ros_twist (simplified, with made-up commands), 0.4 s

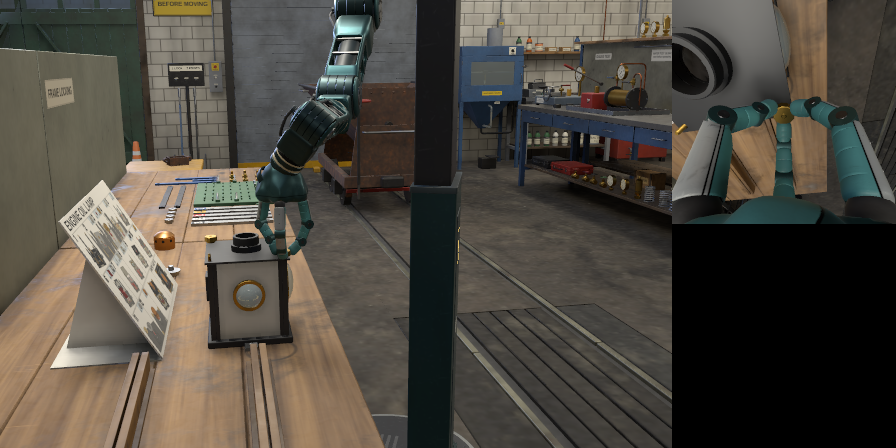R 118 523 184, 0 0 -100, -95 32 0, 18, tips 0 -17 152, 14 8 151, -15 9 152. Base. Camera -254 1669 517, 22 -95 -23, -97 -23 -1

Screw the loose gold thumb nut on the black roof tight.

twist: {linear: {x: -0.001, y: 0.000, z: -0.001}, angular: {x: 0.00, y: -0.01, z: -0.03}}
gripper: {position: 0.021}
thumb: {thumb_x: 0.000, thumb_y: 0.005, thumb_z: -0.004}
index: {index_x: -0.009, index_y: -0.005, index_z: -0.011}
middle: {middle_x: 0.007, middle_y: -0.005, middle_z: -0.010}
cmd_vel: {linear: {x: 0.000, y: 0.000}, angular: {z: 0.000}}
